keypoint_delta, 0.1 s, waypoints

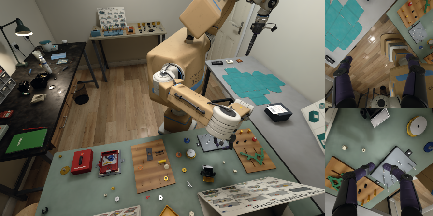R 327 782 462, -2 100 1, -74 -2 67, 20, tips 0 -19 146, 0 18 147. L 519 410 903, 0 100 0, -50 0 -87, 126, tips 0 75 146, 0 -74 147. Base. Camera 888, -1 71 70, 100 1 0

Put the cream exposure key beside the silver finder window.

R500500500497500503503500497t500501500i500499500 L499500500501501500501500500 B513506513
